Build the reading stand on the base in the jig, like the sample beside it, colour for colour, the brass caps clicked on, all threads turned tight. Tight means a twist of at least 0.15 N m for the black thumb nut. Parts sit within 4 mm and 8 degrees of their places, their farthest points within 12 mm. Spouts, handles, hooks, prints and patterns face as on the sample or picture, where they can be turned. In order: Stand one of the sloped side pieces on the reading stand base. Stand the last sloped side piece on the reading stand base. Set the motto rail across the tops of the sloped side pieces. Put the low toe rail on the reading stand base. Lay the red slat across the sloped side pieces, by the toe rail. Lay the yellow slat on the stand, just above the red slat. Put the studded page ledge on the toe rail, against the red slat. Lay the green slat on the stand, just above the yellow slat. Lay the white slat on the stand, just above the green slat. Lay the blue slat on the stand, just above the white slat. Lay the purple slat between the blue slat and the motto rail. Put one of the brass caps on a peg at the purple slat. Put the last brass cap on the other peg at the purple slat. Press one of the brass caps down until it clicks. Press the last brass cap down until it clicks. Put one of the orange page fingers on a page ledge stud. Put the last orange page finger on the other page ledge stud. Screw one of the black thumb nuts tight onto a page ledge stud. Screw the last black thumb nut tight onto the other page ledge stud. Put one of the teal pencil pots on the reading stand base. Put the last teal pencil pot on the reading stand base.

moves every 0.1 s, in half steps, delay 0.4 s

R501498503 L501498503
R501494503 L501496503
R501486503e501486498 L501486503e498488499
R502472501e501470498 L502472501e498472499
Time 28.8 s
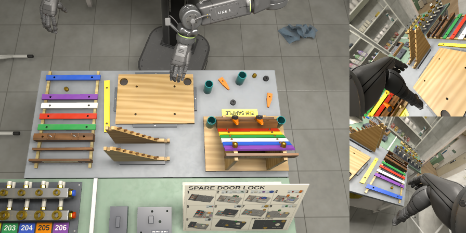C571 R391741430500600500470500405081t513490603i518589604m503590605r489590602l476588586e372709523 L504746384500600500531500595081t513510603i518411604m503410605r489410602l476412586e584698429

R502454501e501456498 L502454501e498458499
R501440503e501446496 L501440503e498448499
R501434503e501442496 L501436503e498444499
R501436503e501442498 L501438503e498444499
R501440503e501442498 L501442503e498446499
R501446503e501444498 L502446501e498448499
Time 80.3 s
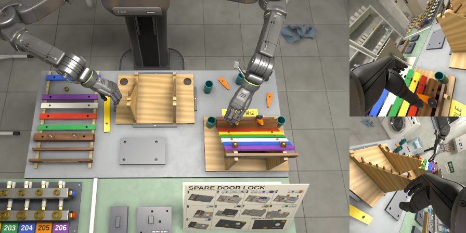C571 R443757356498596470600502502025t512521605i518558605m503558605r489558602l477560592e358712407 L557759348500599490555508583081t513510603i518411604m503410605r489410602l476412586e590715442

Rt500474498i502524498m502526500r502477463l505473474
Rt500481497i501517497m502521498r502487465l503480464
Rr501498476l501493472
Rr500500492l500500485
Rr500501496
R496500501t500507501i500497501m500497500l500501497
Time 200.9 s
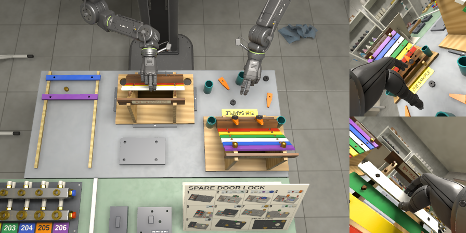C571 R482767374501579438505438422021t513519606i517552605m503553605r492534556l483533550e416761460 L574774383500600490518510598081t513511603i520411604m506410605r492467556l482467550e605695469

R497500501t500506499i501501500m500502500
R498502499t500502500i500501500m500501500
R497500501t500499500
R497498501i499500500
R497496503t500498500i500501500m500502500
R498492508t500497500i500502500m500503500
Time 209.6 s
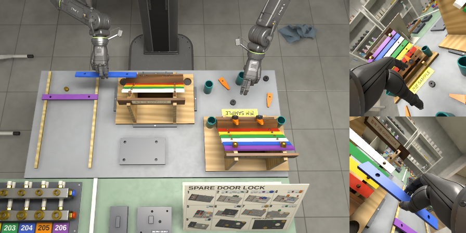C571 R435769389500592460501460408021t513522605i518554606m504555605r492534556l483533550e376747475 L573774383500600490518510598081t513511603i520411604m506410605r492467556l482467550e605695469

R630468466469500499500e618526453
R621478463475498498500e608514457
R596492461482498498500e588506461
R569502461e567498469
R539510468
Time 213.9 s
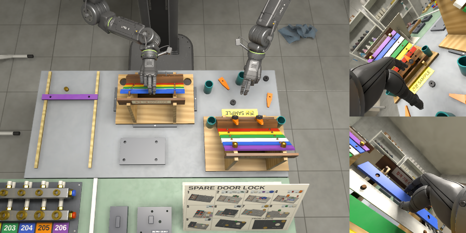C571 R482762368501571430502430429022t513521605i518555606m504556606r492534556l483533550e418760458 L574774383500600490518510598081t513511603i520411604m506410605r492467556l482467550e605695469

R493476527t500494500i501507499
R472480543503500499500t500498500i502504500
R445492554506500500500i502501500e442504530
R414508561515500500500m501501500e414498540
R389522559523500501500t499501500e395490547
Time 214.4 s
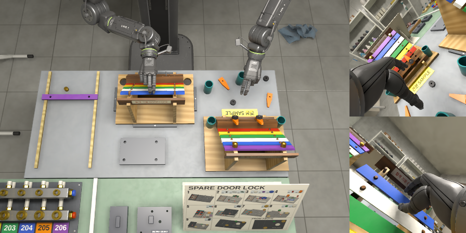C571 R481761370501571430502430429034t513515605i517561606m504561606r492534556l483533550e417760458 L574774383500600490518510598081t513511603i520411604m506410605r492467556l482467550e605695469

R372532554529500501500e384478549
R363540549534500500500e379466550
R359542541535502501500e377452545
R357544534537502501500
R356546524537502501500
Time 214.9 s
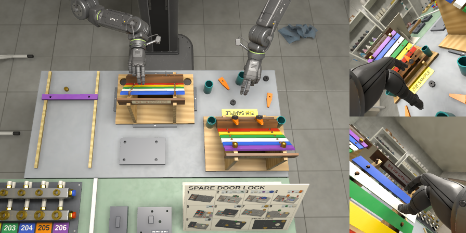C571 R468762380501577436502436423036t513515605i520563606m505564606r492534556l483533550e406761464 L574774383500600490519510598081t513511603i520411604m506410605r492467556l482467550e605695469

R354548517537502501500
R353550508535500501500e398412524
R353550502535502501500e407408515
R353552493535502501500
R356552486535502501500
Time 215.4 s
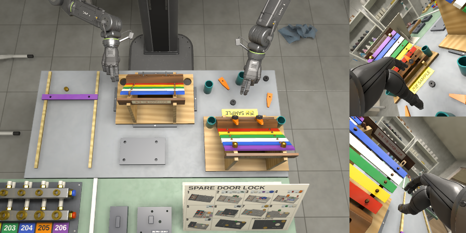C571 R441771387501590456502456410036t512515605i520564606m506564606r492534556l483533550e382752473 L574774383500600490518510598081t513511603i520411604m506410605r492467556l482467550e605695469

R356552478536502499500
R360552470535502501500
R369552465532502500500
R382552463527502500500
R403546467519502500500
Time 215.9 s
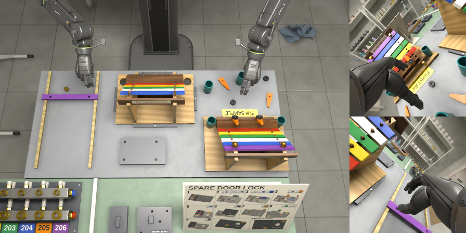C571 R413782387500598479502479402036t512515605i520564606m506564606r492534556l483533550e365735477 L573774383500600490518510598081t513511603i520411604m506410605r492467556l482467550e605695469

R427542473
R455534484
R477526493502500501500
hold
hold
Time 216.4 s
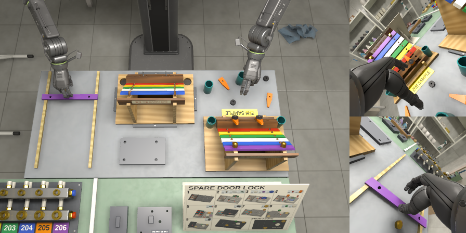C571 R389793380500600498501498400036t512515605i520564606m506564606r492534556l483533550e361727472 L573774383500600490518510598081t513511603i520411604m506410605r492467556l482467550e605695469

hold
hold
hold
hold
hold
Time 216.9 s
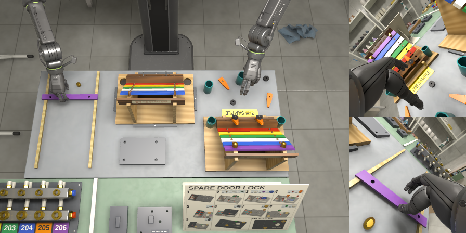C571 R385797379500600500501500400036t512515605i520564606m506564606r492534556l483533550e363729470 L573774383500600490518510598081t513511603i520411604m506410605r492467556l482467550e605695469

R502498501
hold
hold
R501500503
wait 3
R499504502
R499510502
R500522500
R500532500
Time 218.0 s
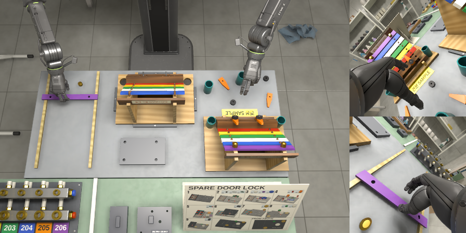C571 R386797379500600499501499400036t512515605i520564606m506564606r492534556l483533550e363729470 L573774383500600490518510598081t513511603i520411604m506410605r492467556l482467550e605695469

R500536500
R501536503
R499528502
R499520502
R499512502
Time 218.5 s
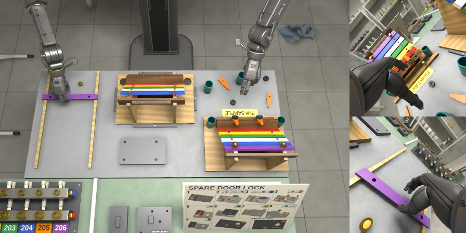C571 R386801378500600500501500400036t512515605i520564606m506564606r492534556l483533550e364730470 L573774383500600490518510598081t513511603i520411604m506410605r492467556l482467550e605695469

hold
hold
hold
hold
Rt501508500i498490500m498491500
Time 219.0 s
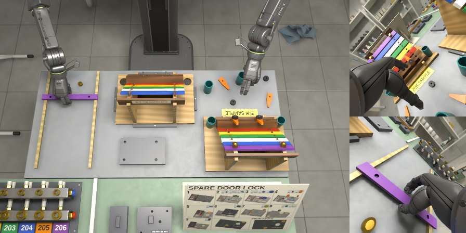C571 R386805378500600500501500400036t512515605i520564606m506564606r492534556l483533550e366733469 L573774383500600490518510598081t513511603i520411604m506410605r492467556l482467550e605695469

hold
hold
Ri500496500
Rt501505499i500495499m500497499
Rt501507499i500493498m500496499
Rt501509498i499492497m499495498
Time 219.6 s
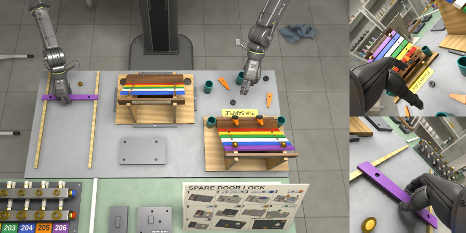C571 R386806378500600499501499400023t513521605i518556606m504556606r492534556l483533550e366733469 L573774383500600490518510598081t513511603i520411604m506410605r492467556l482467550e605695469

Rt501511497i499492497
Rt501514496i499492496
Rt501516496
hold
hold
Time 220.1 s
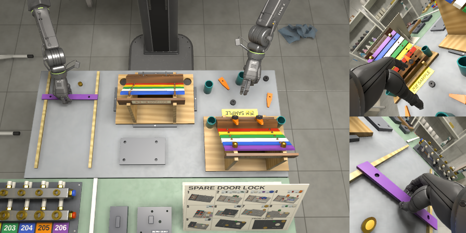C571 R386806378500600499501499400021t513520605i518553605m503554605r492534556l483533550e366733469 L573774383500600490518510598081t513511603i520411604m506410605r492467556l482467550e605695469

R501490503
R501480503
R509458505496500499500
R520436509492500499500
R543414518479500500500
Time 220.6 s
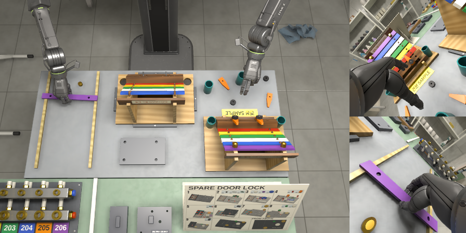C571 R386806378500600499501499400020t514522605i517554604m502554605r492534556l483533550e366733469 L573774383500600490518510598081t513511603i520411604m506410605r492467556l482467550e605695469

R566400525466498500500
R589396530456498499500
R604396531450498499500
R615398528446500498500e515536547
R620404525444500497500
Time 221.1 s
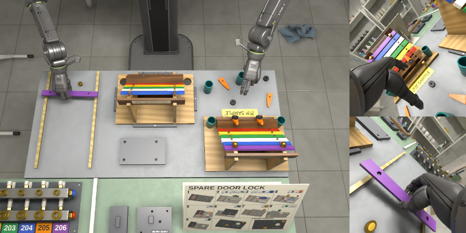C571 R391793380500600491501491400020t514522605i517554604m502554605r492534556l483533550e362730474 L573774383500600490519510598081t513511603i520411604m506410605r492467556l482467550e605695469

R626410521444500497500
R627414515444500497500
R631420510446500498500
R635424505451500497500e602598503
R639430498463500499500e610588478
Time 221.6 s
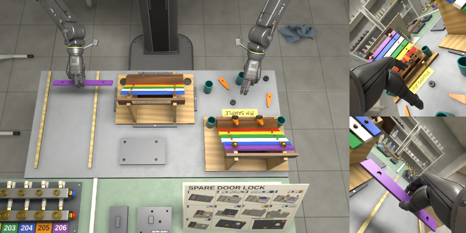C571 R410776384500592461502461408020t514522605i517554604m502554605r492534556l483533550e363734481 L573774383500600490518510598081t513511603i520411604m506410605r492467556l482467550e605695469

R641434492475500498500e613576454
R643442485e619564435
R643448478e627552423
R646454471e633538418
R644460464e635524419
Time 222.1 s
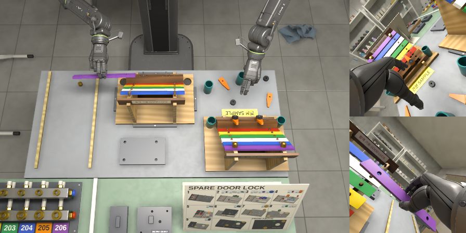C571 R436761384501576435502435424020t514522605i517554604m502554605r492534556l483533550e379752484 L573774383500600490518510598081t513511603i520411604m506410605r492467556l482467550e605695469

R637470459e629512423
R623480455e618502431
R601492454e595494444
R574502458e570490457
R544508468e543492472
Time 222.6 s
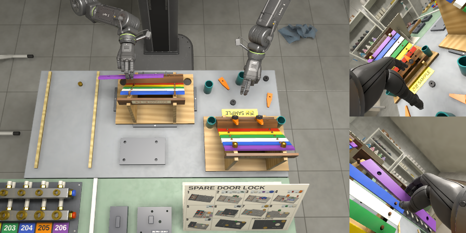C571 R467751377501573432501432427020t514522605i517554604m502554605r492534556l483533550e409762467 L574774383500600490518510598081t513511603i520411604m506410605r492467556l482467550e605695469

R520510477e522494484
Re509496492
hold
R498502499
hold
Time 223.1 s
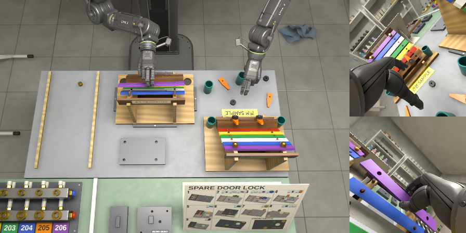C571 R481751370501573432501432427020t514522605i517554604m502554605r492534556l483533550e422762460 L574774383500600490518510598081t513511603i520411604m506410605r492467556l482467550e605695469

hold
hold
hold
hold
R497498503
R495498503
